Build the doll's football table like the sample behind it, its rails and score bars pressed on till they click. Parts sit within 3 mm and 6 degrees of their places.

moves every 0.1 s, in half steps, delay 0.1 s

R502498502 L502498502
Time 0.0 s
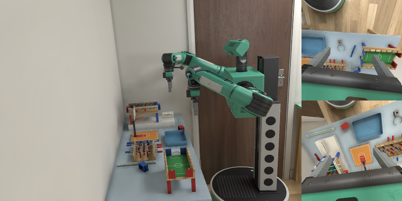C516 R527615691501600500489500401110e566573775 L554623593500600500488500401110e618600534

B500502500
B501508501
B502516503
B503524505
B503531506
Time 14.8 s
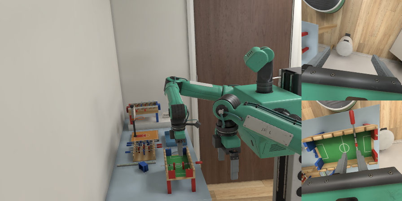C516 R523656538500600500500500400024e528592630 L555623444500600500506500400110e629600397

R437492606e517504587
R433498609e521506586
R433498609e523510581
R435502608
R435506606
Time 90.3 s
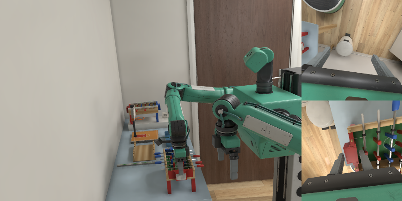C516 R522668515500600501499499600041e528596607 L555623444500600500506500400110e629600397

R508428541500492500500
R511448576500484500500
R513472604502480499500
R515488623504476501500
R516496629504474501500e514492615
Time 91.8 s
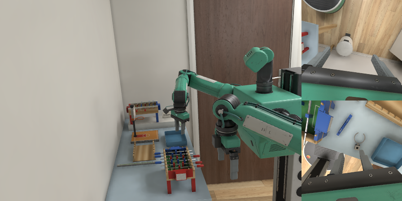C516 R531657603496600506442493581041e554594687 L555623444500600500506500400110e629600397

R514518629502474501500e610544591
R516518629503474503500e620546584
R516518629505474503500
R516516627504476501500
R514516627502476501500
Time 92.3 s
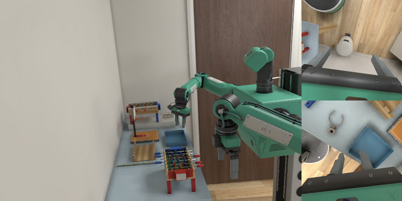C516 R535662637492599507425490565041e585606711 L555623444500600500506500400110e629600397

R513518625503474503500
R515518625503474503500
R516516627503474503500
R513516625503474503500e605542503
R513516625503474503500
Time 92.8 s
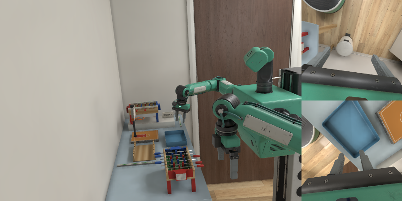C516 R538667672488599506412487545041e620619720 L555623444500600500506500400110e629600397

R513516625502474501500
R516518627502474501500
R513516625501474504500e555522490
R515516625501474504500e547520491
R513516625501474504500e533514493
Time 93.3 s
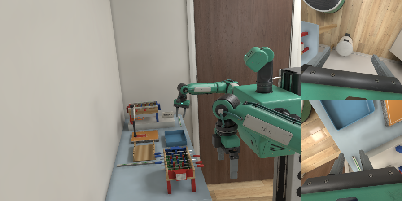C516 R542672706485599503404484523041e641627718 L555623444500600500506500400110e629600397

R513520617503476503500e519510494
R510528599503480503500e512506497
R506540573503486503500
R503554541501492502500
R501554516
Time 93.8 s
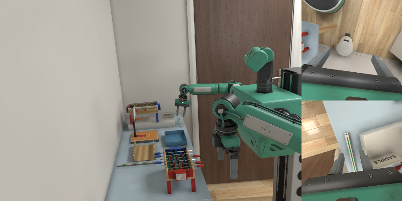C516 R545681732482598501402482506041e647630717 L555623444500600500506500400110e629600397

R501540504502498499500
R502524499
R501510498
hold
hold
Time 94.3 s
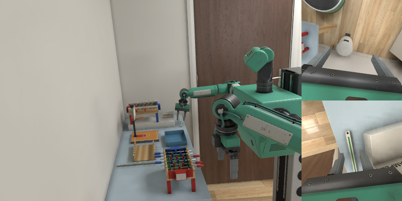C516 R545689733482598501402482504041e646629717 L555623444500600500506500400110e629600397

hold
hold
hold
R501498498e504506499
Re502506499
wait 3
R502500508500500500482
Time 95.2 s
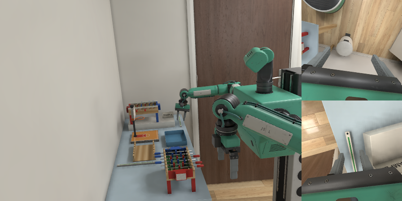C516 R545689733482598501402482504041e647629717 L555623444500600500506500400110e629600397

R501502518
R502506535
R501510546
R502516551e486502502
R501518548
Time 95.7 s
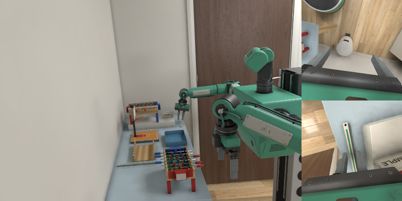C516 R545690739482598501402482504023e645629717 L555623444500600500506500400110e629600397

R502522535
R501524518
R502520508
R501510502
R502504499
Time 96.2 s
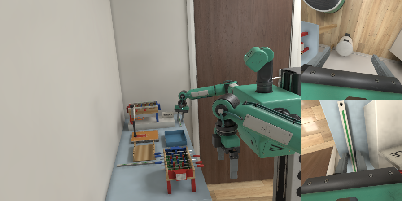C516 R544697748482598501402482504023e642628718 L555623444500600500506500400110e629600397

hold
hold
R502500499498500501478
hold
hold
hold
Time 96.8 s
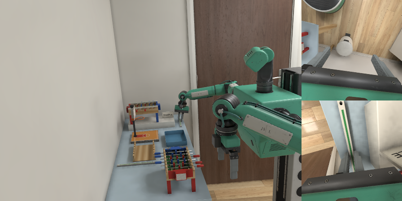C516 R545697748482598500402482504011e642628718 L555623444500600500506500400110e629600397

R501492496
R499476490
R496454472
R493434446502500499500e506508498
R489422424501500498500
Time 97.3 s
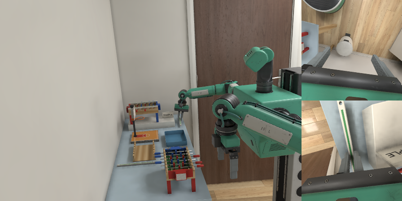C516 R544693745482598500402482504011e643628718 L555623444500600500506500400110e629600397

R484418409
R484422401499498496500
R483426399e476496505
R482436395e468496505
R481448389499498496500e460488507
